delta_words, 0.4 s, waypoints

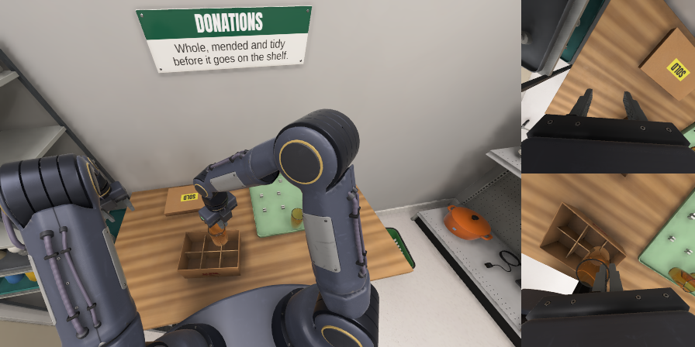R -129 600 317, -1 100 -2, 68 2 74, 5. L -505 608 364, 0 100 0, 74 0 67, 57. Base. Head -15 47. Camera 800, 0 74 68, 100 0 0

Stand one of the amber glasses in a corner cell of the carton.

R left 104 down 6 near 65 tipaway 0 close 4 L right 0 B500500500
